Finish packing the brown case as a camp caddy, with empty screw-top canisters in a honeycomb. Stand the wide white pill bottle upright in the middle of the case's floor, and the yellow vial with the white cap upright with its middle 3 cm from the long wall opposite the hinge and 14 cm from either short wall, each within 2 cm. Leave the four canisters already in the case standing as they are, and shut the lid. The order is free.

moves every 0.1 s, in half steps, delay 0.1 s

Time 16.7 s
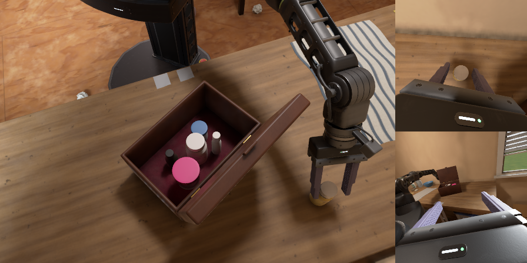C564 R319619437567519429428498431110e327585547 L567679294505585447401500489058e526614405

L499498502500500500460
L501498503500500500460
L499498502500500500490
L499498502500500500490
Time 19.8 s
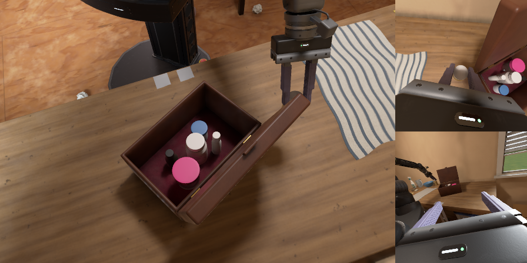C564 R319619437567519429428498431110e327585547 L545649340507584447401500488037e524565453

L404454512502486501500
L402458507502484501500
L397464499502480501500
L396472494499474502500
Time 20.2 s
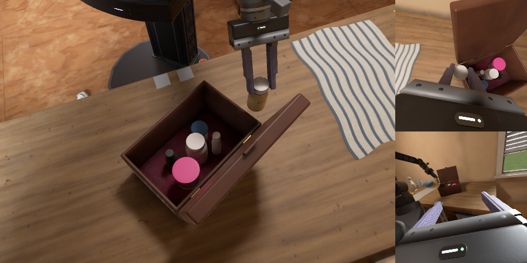C564 R319619437567519429428498431110e327585547 L524639343513585449403501477037e509553456

L397484488499470502500
L399494484500468500500
L401504481500466500500
L404512478500464500500
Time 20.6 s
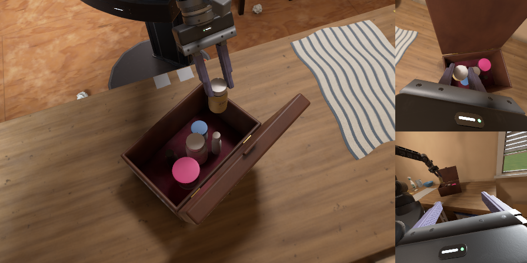C564 R319619437567519428427498431110e328585547 L501637340524585453411500455037e500549451

L410518477500464500500
L419522477499466502500
L439518482499472502500
L458512488500480500500
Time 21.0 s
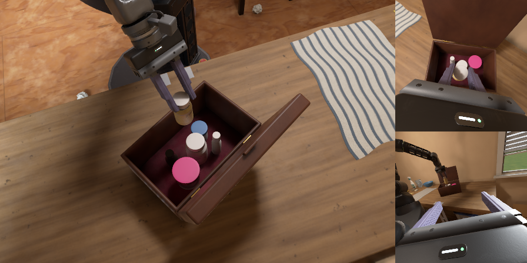C564 R319619437567519428427498431110e328585547 L482641335536585461426500433037e489548434

L481506494
L497502498497498501500
hold
L503498502500500500500
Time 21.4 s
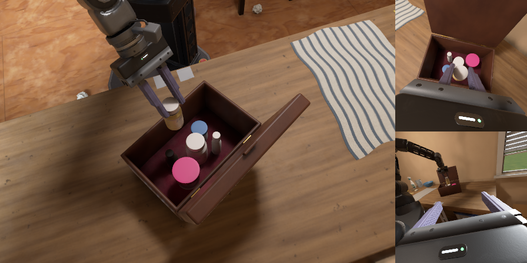C564 R319619437567519429428498431110e328585547 L478643333538585463430500428037e484549428

hold
hold
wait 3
L504500500
hold
